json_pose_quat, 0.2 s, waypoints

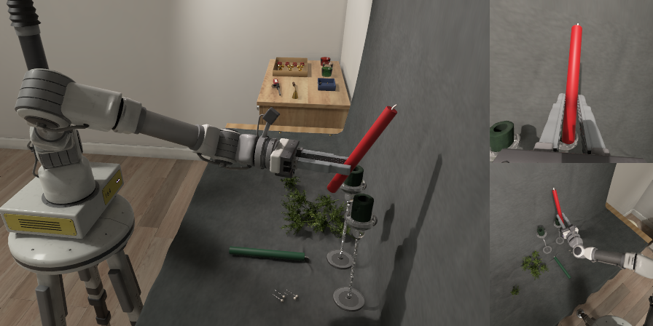R 724 -155 359, 98 -20 0, -20 -98 1, 20. Camera 625 -811 729, -12 86 -50, 99 14 -1
{"arm": {"position": [0.724, -0.155, 0.359], "rotation": [0.072, 0.706, -0.068, 0.702], "gripper": 0.020}}

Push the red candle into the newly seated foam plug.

{"arm": {"position": [0.761, -0.160, 0.372], "rotation": [0.076, 0.683, -0.070, 0.724], "gripper": 0.000}}
